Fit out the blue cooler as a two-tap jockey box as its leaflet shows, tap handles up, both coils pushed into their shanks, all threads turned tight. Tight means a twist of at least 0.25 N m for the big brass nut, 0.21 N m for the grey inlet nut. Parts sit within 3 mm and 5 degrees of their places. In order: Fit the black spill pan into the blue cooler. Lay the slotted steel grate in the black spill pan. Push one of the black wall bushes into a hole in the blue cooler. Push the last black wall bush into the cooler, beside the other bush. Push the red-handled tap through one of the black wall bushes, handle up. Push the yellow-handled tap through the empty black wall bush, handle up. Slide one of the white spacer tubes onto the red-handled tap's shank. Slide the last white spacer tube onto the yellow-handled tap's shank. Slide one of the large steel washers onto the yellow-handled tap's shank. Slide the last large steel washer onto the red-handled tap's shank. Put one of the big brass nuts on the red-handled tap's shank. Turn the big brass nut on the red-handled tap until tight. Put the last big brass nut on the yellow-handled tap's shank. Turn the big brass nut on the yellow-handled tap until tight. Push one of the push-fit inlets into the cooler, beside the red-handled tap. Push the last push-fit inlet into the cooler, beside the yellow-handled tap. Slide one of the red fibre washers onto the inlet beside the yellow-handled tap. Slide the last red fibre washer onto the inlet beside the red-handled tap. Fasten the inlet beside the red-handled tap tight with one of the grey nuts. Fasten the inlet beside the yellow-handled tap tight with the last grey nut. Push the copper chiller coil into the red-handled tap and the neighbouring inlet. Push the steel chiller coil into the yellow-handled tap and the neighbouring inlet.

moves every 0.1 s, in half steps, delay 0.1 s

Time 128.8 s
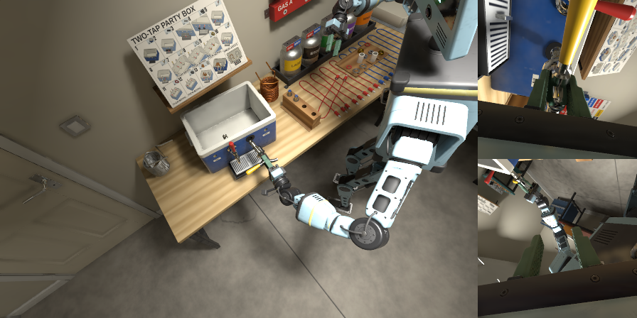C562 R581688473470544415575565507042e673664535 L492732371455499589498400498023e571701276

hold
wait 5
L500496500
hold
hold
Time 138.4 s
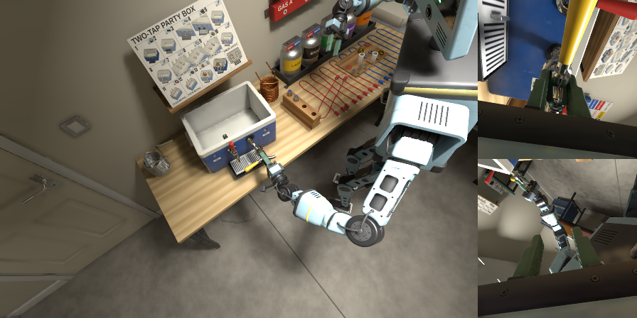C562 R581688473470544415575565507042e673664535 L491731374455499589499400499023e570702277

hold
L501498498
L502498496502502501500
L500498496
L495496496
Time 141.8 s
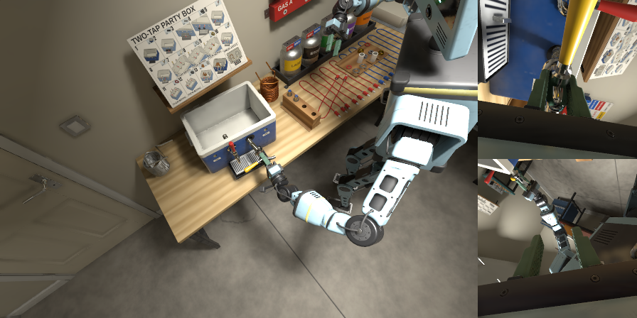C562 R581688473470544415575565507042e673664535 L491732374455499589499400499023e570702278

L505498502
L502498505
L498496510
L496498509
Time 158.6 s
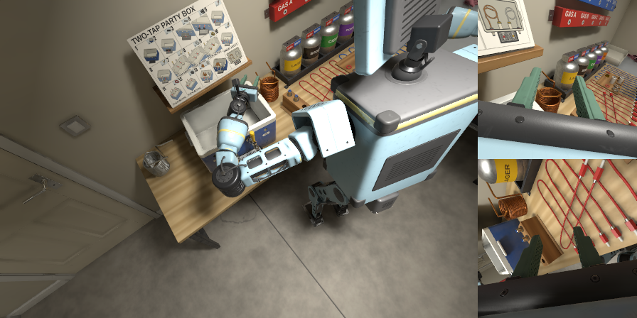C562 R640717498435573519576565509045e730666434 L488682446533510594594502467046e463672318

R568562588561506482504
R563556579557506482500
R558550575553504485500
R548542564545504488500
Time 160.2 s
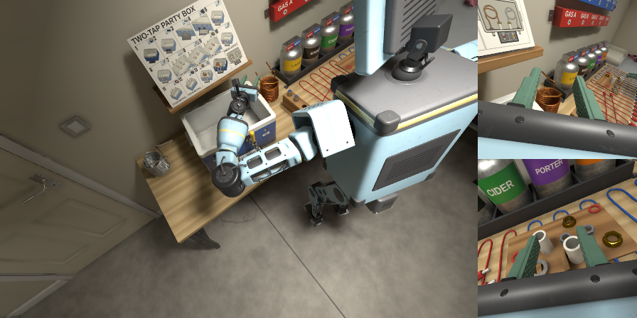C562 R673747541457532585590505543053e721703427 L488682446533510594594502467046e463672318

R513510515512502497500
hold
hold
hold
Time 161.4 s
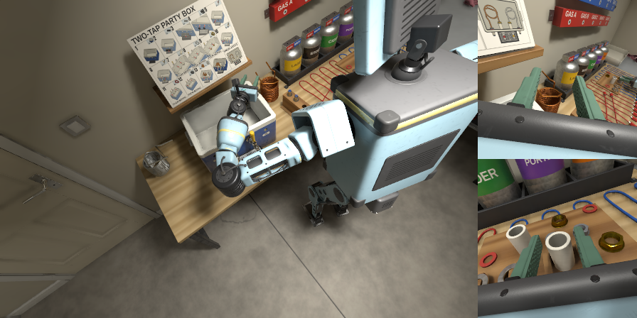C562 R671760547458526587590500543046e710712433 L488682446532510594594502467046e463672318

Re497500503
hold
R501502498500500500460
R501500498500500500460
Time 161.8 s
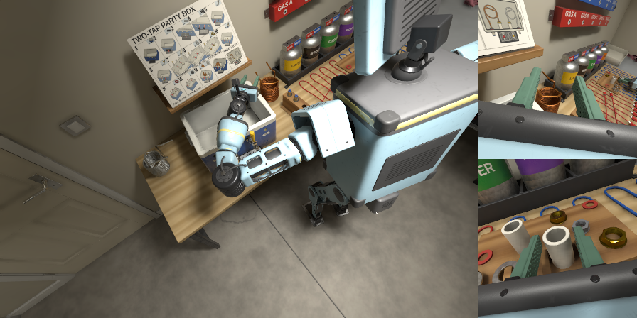C562 R671761547458526587590500543046e710712433 L488682446533510594594502467046e463672318

R500500500500500500460
R500500500500500500468
hold
hold
hold
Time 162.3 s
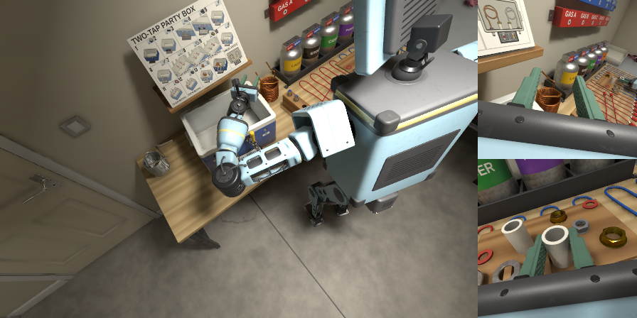C562 R671761547458526587590500543031e710712433 L488682446532510594594502467046e463672318

hold
R500492500
R500478500
R500452500
R500430496498502499500
R494410484492504498500
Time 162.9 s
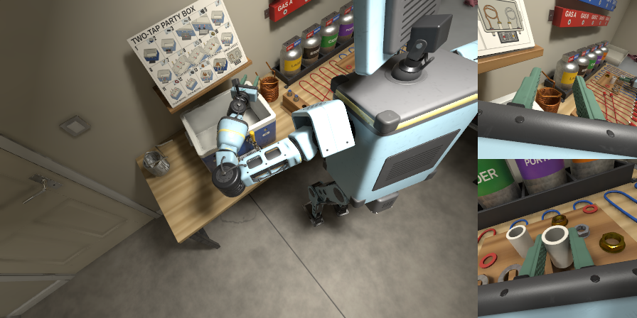C562 R671752547459526587591500542031e714708431 L488682446533510594594502467046e463672318

R488398473485504500500e545472468
R483388466482506501500e540472470
R481388460480506500500
R484388462481508498500
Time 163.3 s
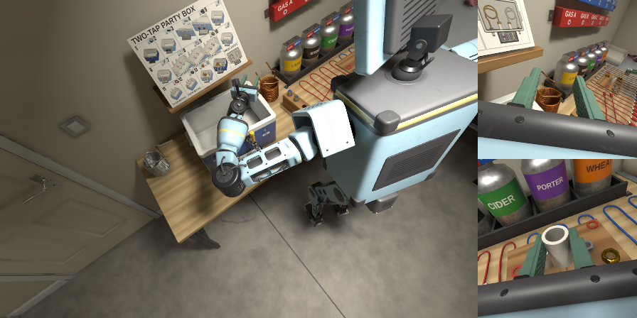C562 R668729540463537585592505538031e723702425 L488682446533510594594502467046e463672318

R483388461481506498500
R482388463480508500500e524436515
R482386463480508500500
R483386461480508500500
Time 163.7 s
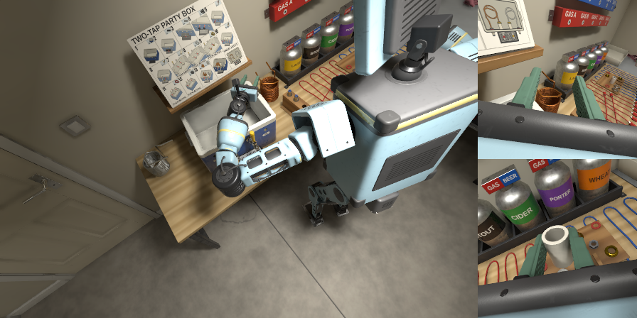C562 R664708532468548581594508533031e728689427 L488682446532510594594502467046e463672318

R483386461478508499500
R483388461478506499500
R482392463480506500500
R485412471485506500500
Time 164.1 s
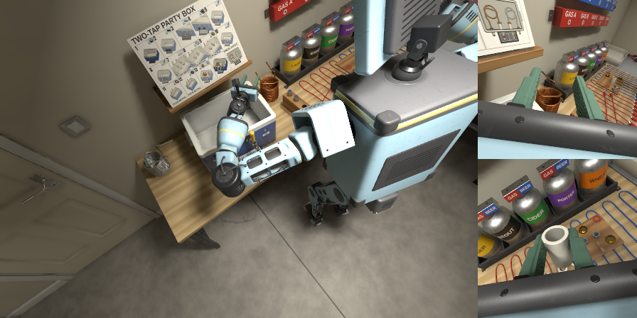C562 R661684523472560575596512526031e726682436 L488682446532510594594502467046e463672318

R488436479489504499500
R493464490494502499500
hold
hold
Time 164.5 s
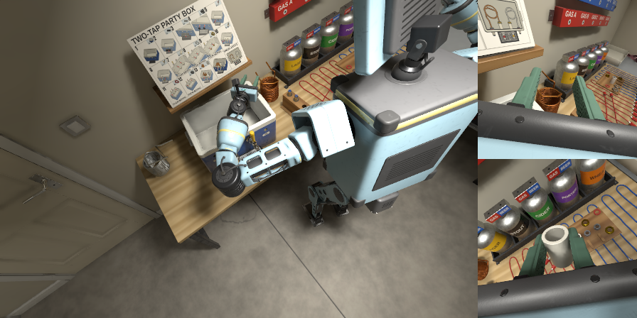C562 R659672520475566571597513523031e722680441 L488682446532510594594502467046e463672318

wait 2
R500500500
B500500501
B500503505
B500507509
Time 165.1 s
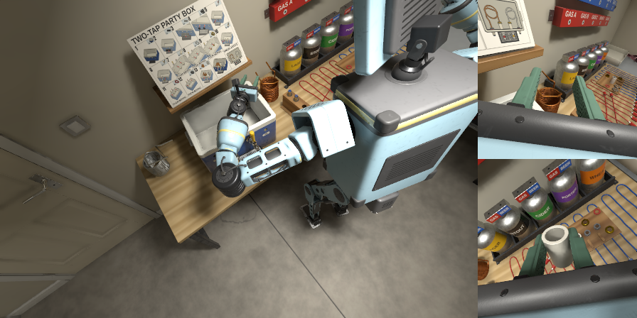C562 R658672520474566571596513523031e721680442 L487682445532510594595502468046e463672317

B499511514
R496498498 B499515519
B498519524
B498522528
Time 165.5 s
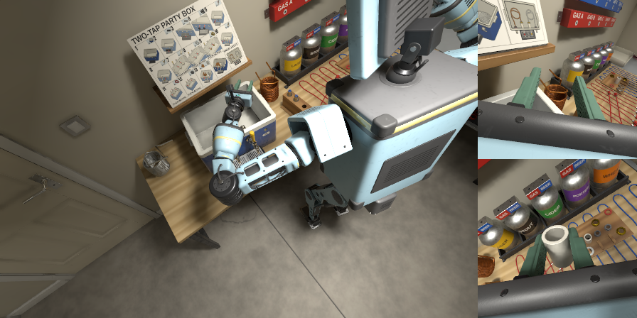C562 R641672520470566569595513530031e711680446 L475682434526510596597502474046e460672307

B498525532
B498528536
B497530539
B497533542
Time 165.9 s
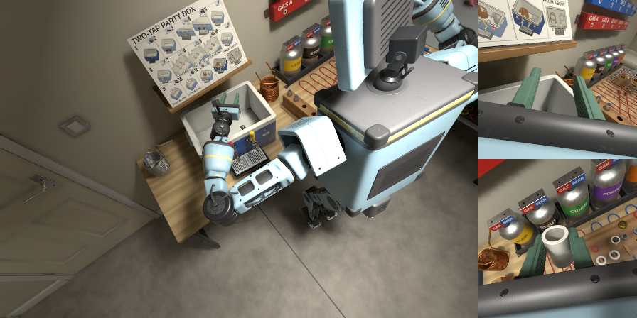C562 R616672519463566566591513538031e691680452 L459682418517510598599502483046e456672287

B497535544
B496536547
B496537548
B496538549
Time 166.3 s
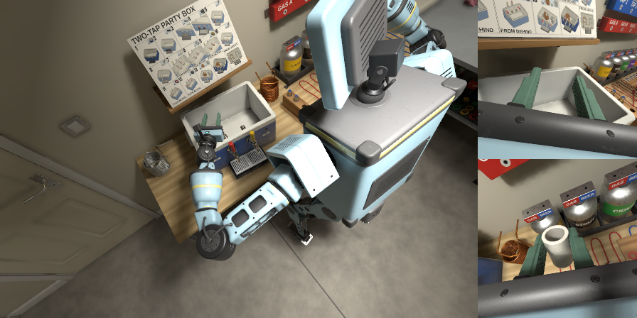C562 R575672511453566559584513552031e664680456 L436682387501510600600502499046e454672261

B496538550
B496538550
B496539550
B496538549
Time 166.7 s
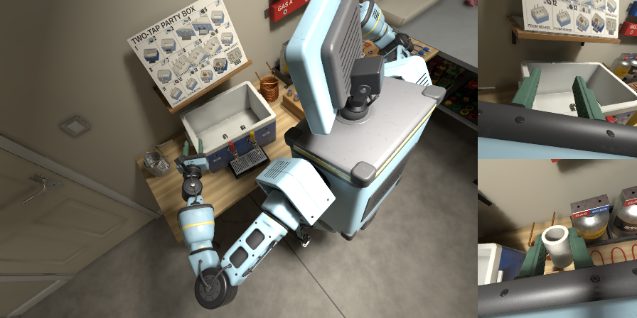C562 R538672498445566552575513564031e634680457 L420682354486510599599502514046e456672233

B497537547
B497535545
B497533543
B497531541
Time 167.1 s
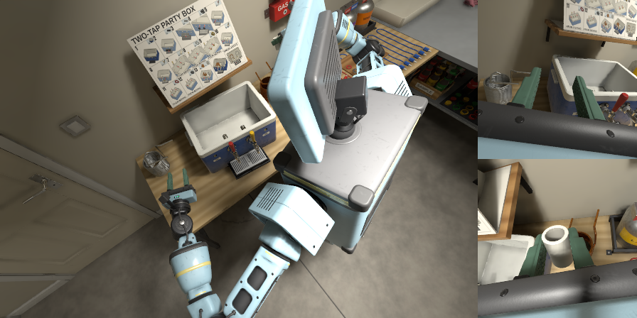C562 R507672482439566544566513574031e607680454 L409682323473510596596502527046e462672207

B497529538
B497527534
B498524530
B499520526
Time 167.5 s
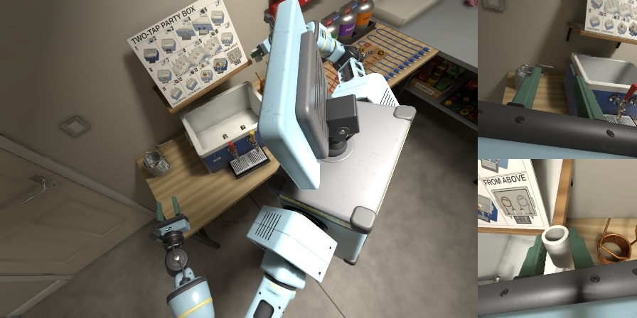C562 R486672466435566538559513580031e587680449 L404682299463510593593502537046e468672188

B499516522
B499513517
B499509512
B500505507
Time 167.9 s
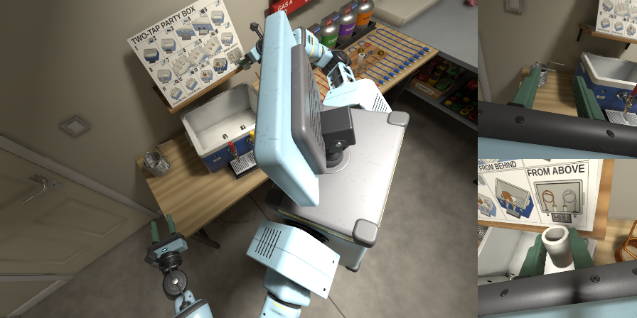C562 R477672460433566535555513583031e576680446 L402682289459510591591502541046e472672179

hold
hold
hold
hold
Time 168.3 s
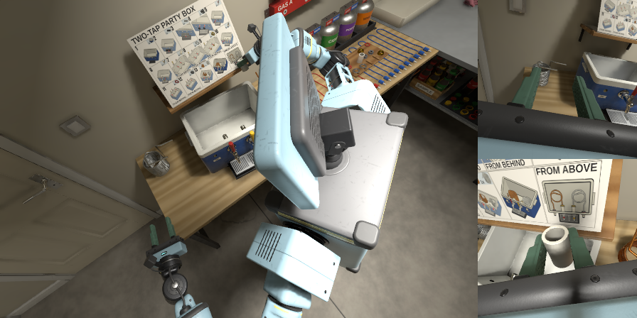C562 R476672459433566534554513583031e576680446 L402682288459510591591502541046e473672178

hold
hold
hold
R502484490496494505500 L508498517505496504500
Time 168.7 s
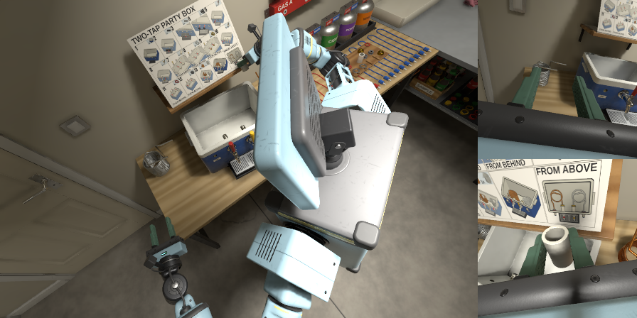C562 R476672459433566534555513583031e576680445 L402682288459510591591502541046e473672178

R506468478493488510500 L514494531512492508500
R507462475492484512500 L519492535515492511500
R508460473491482511500 L520494538517490512500
R507456470490482513500 L521494540517490512500
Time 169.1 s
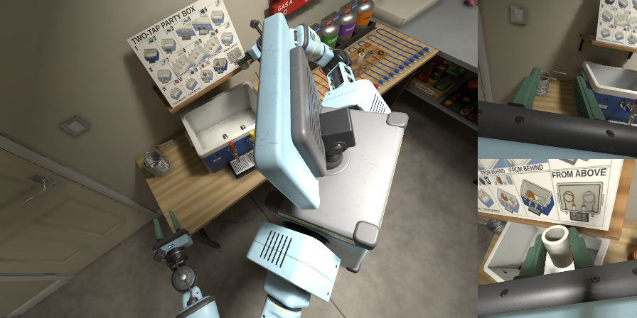C562 R477665454425562523544521587031e578679445 L406680296453497588588504547046e471680181

R508454468488482512500 L522494543517490512500e489572530
R508454468488480512500 L523494546517490512500e491586538
R510442463486476516500 L530496555520488514500e494606557
R515420448482468525500 L541496574527484519500e493630587
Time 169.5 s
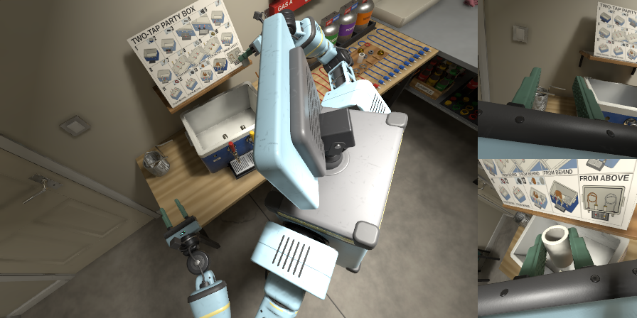C562 R479654447417555505528533590031e579678446 L411678306447480583584505554046e469698189

R517406433479464528500 L556502589528484520500e498636609
R516400426474464528500 L568516593522486514500
R511396417474470528500 L574532584511492505500
R501408406473482525500 L575556576496498494500
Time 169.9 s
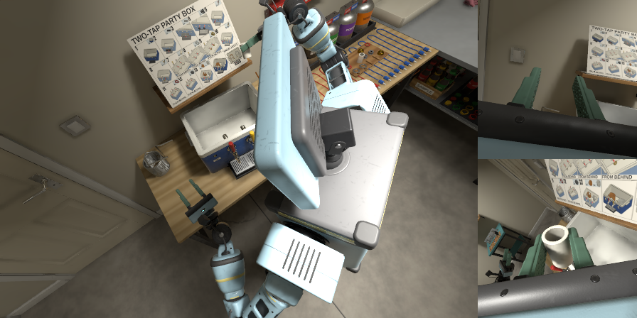C562 R482633431410535476497552586031e573678446 L425681325442462572577504564046e472725213

R489426398474498519500 L571570570484504486500
R473446395473518512500e454474505 L566578572475508482500
R460470400475532502500e435462503 L559580573472510479500
R451492405478542494500e402450497 L557582572469510477500
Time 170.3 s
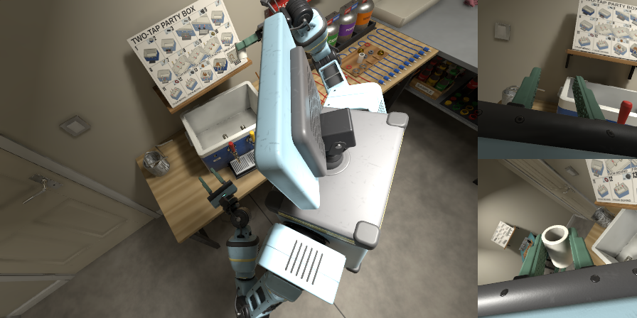C562 R477621409405523480501567575031e562672447 L440696341442481579580504560046e471731223

R449510415479548488500e383438486 L553580571469512477500
R448538426479548479500 L554586573467512476500
R450560440478544470500 L556584574467512476497
R457590465481534460500e423462471 L558586575466514473497
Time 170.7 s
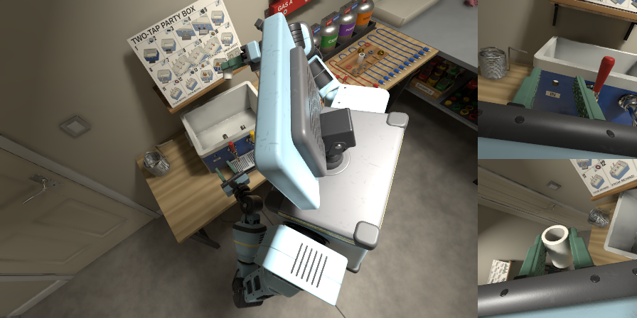C562 R465631392409540510538574555031e537660442 L454716359449513585586503551043e469733237

R465612486481524454500e469476486 L553580571468514474500
R473622505480512451500e502496501 L545562556473510481500
R479624517480504451500e509520504 L531540538482506487500
R484628526482498452500 L516524518490504493500
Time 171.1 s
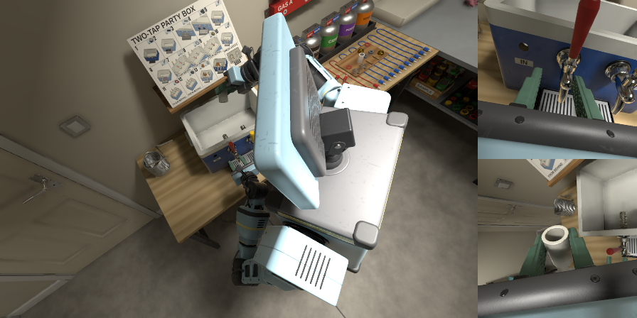C562 R460654393427567511565563542031e534659441 L462728369457533584589501545043e468735251

R487624529484496453500
R490622533485494456500
R491618533485492456500
R492616536484492458500
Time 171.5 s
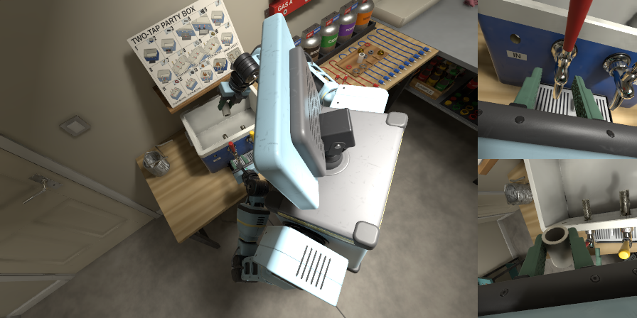C562 R457683401457590497583540539031e535670441 L462728370458534584590501544043e467735252

R492618536484492458500 L500500500
R492618536485492456500
R493616534485492456500
R493616534485492456500
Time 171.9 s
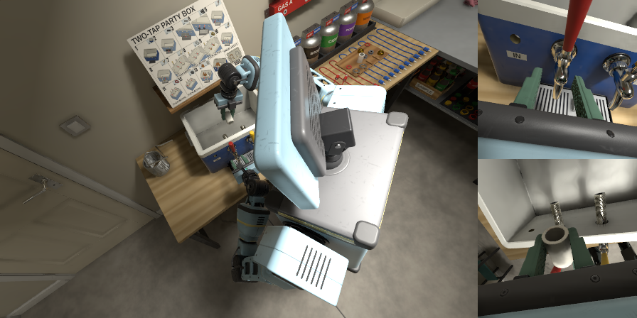C562 R456705408485598485589519541031e532678438 L462728370458534584590501545043e467735252

R494606532488492459500
R496582527490494469500
R498556519494496480500
R498528510498498490500
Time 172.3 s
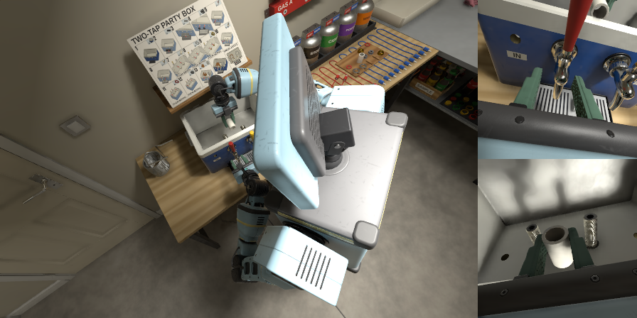C562 R455725414511597477590501545031e525683433 L462728370458534584590501545043e467735252

hold
hold
hold
L491504529502502495494
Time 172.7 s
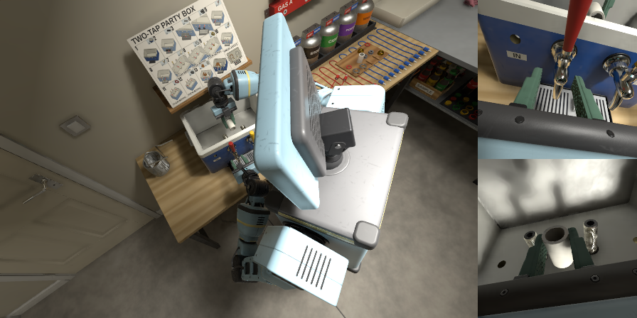C562 R455725414511597477589500545031e524683433 L462728370458534584590500544043e467735252

L483506556504504491491
L483506556
L485508537501502498500
L492506518
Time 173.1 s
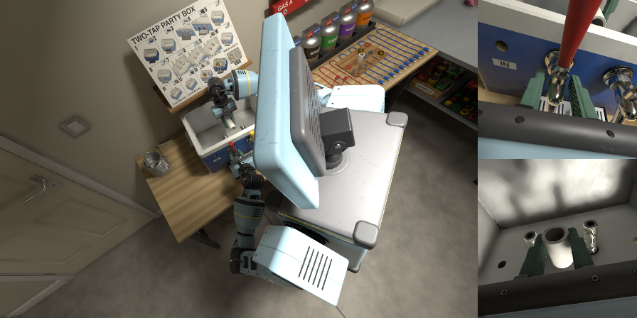C562 R455725414511597477590500545031e524683433 L459730380461534586590496542034e466733260

hold
hold
L500500500500500500466
hold
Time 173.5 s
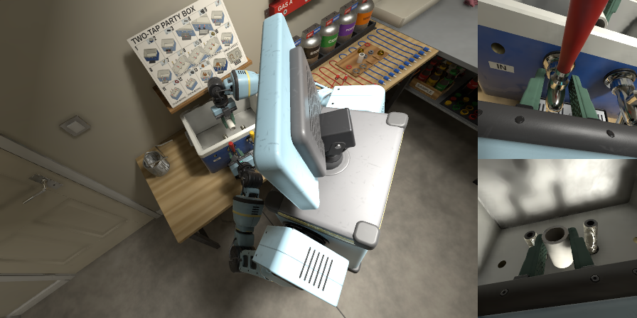C562 R455725414511597477590500545031e524683433 L459730381462534586591496542033e465733260

hold
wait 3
L500500500499500502500
L500500500498500504500
L498500504497500503500
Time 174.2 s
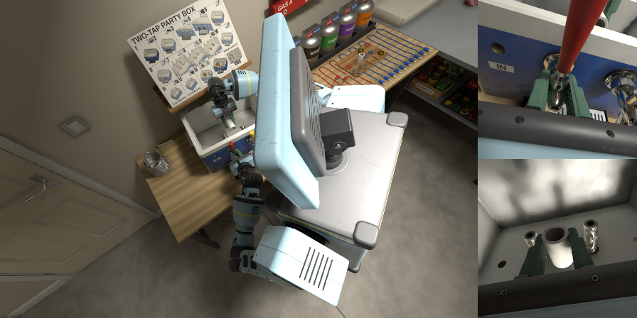C562 R455725414511597477590500545031e524683433 L459730381461534586591497542023e465733260

L497500507
L500500500500500500500
hold
hold
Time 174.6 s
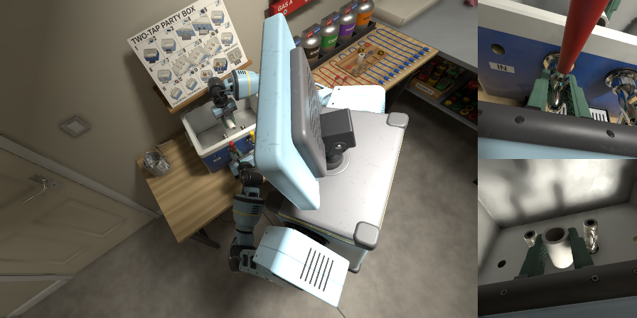C562 R455725414511597477590500545031e524683433 L459730381461535585591498542023e465733261

hold
hold
hold
R489506504 L500500500499500502500
R478514510
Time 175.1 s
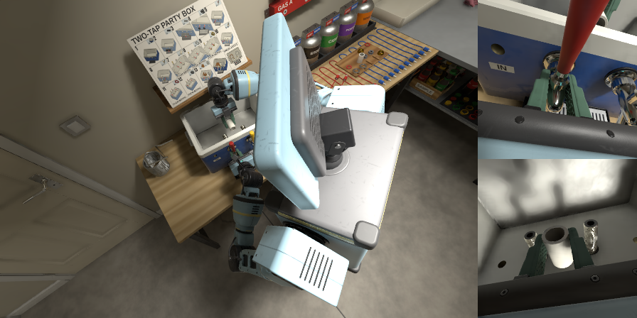C562 R454725414511597477590500544031e523683432 L459730381461535585591499542023e465733261

R467522514
R462524516502502501500
R463526509
R467526500
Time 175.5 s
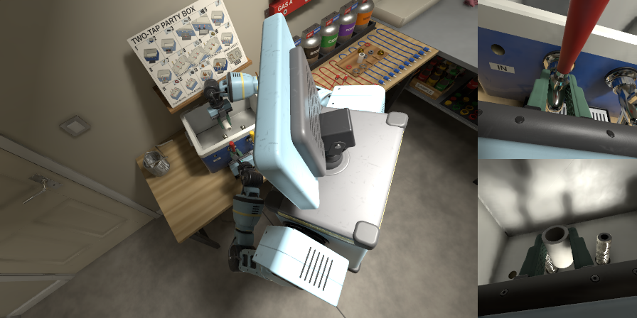C562 R446730417511597477590500544031e517683428 L459730381461535585591499542023e465733261

R473524492
R476522489
R480522491
R485518493
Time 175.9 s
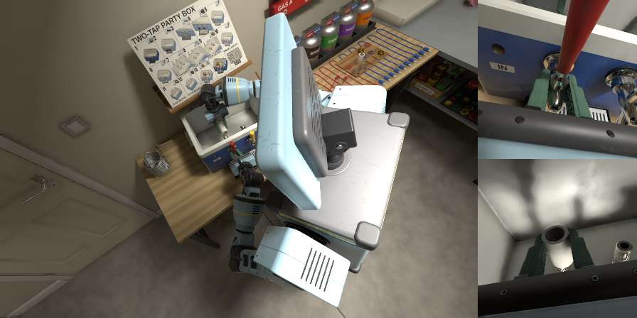C562 R441735414511597477590500544031e512683423 L459730381460535585590499543023e465733261

R490510498
R495504502
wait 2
R497502503
R496502500
R497502497
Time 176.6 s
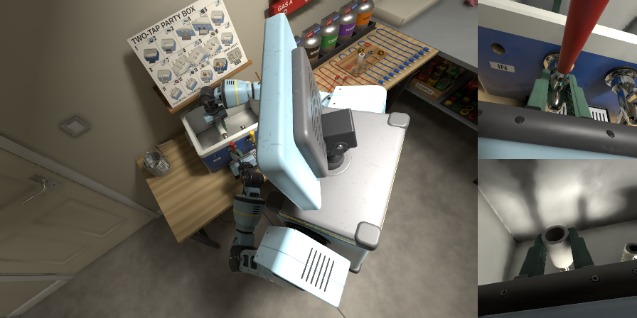C562 R441736414511597477590500544031e511684422 L459730381460535585590499543023e465733261

R501502494
R504500491
R507498490
R505498489
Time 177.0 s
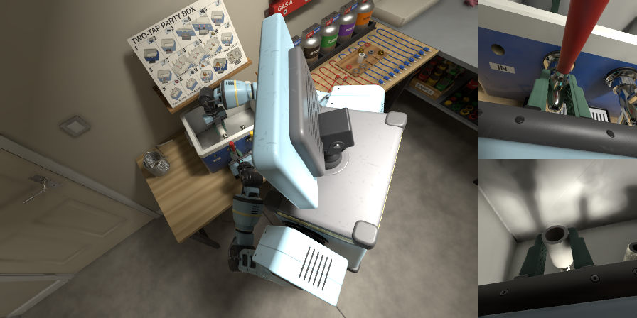C562 R441736413511597478590500543031e512684423 L459730381461535585591499542023e465733260

R499500502 L499500502
hold
hold
hold
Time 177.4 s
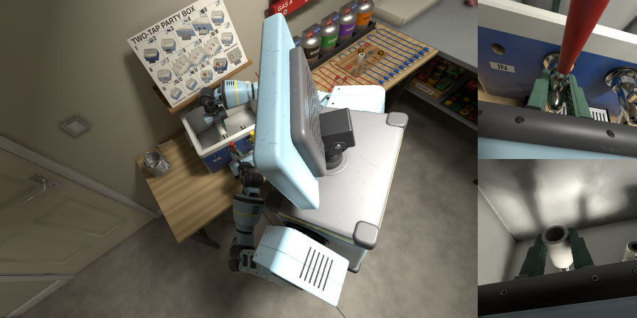C562 R441736413511597477590500544031e512684423 L459730381461535585591499542023e465733261

hold
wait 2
R498500504
R500498504
R502496501
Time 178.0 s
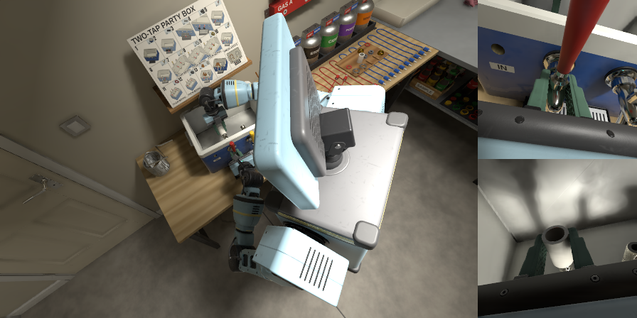C562 R441736413511597477590500544031e512684423 L459730381461535585591499542023e465733261

R502498496
R503498493
R505500489
R507500490
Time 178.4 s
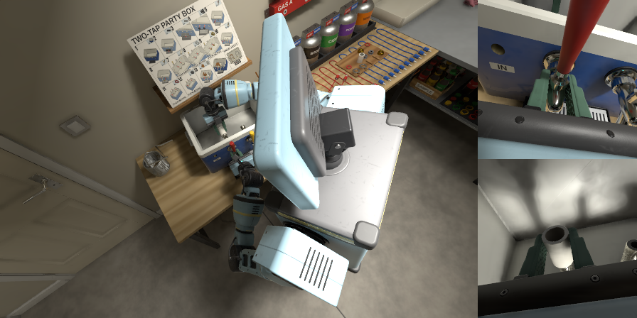C562 R442736412511597477590500544031e512684423 L459730381461535585591499542023e465733261

R505500489
R505500489
R505500489
R505500489
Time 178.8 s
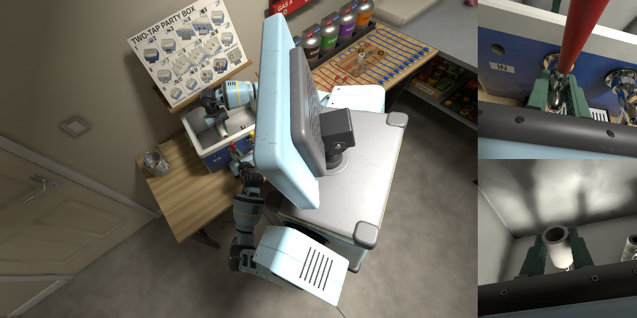C562 R443736410511597477590500544031e513685424 L459730381461535585591499542023e465733261

R505500489
R505500489
R506500492
R506500492
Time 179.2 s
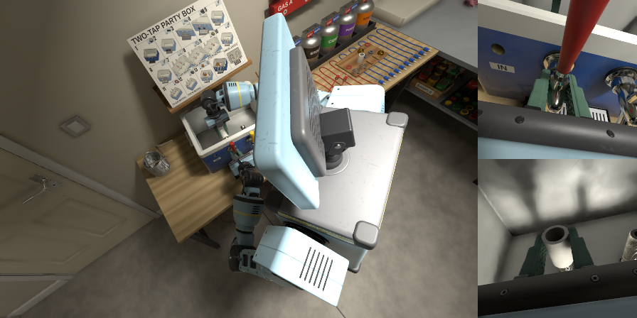C562 R444736407511597477590500544031e514686424 L459730381461535585591499542023e465733261

R504500491
R505500489
R505500489
R505500489
